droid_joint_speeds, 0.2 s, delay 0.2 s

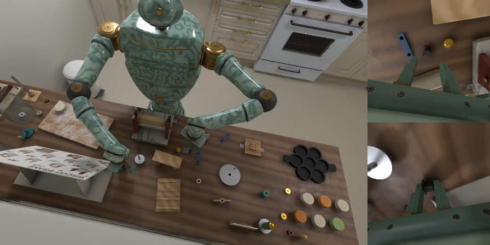R joints 90 12 -103 64 116 -93 5, 555 -90 26, -2 -8 -100, 97 -23 0, 21. L joints 104 52 -112 120 112 -87 66, 404 221 88, -1 -2 -100, -46 -89 2, 44. Torso joints 341. Base. Camera 804 189 1014, -49 -2 -87, -18 98 8

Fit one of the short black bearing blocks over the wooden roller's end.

[0.14, 0.05, 0.03, 0.12, 0.14, -0.14, 0.10, 1.00, -0.30, -0.05, -0.04, -0.12, -0.38, 0.21, -0.03, 0.60, 0.000, 0.000, 0.000, 0.00]
